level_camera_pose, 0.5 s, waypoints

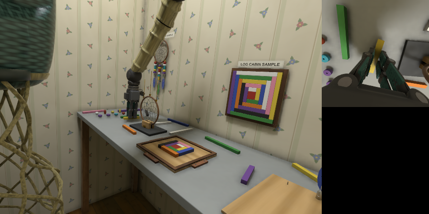R -154 247 1002, -1 100 0, 51 1 -86, 15. Camera 289, 1 18 98, 100 -8 0
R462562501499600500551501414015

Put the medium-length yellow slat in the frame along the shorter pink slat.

R492551492493600496517497401000
